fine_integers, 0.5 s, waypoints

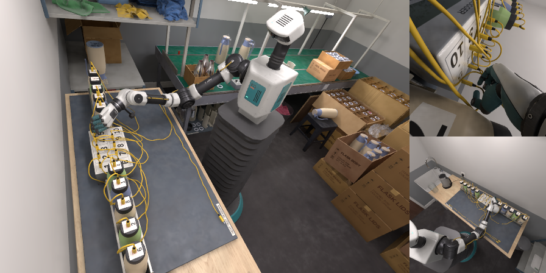R 703 -419 146, 81 -43 -39, 47 88 2, 6, tips 18 32 107, 18 62 108, 6 44 74, -10 40 66, -21 39 60. Base. Camera 952 340 870, -62 -39 -68, -67 71 21
70252,-41941,14578,4994,19243,-2996,612,1781,3167,10651,1783,6201,10791,633,4358,7401,-978,3995,6628,-2144,3890,5967,0,0,0

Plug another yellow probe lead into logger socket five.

70637,-41701,12139,4989,19232,-2998,587,1786,3175,10651,1778,6151,10786,587,4369,7444,-986,4007,6570,-2139,3905,5956,0,-2,1
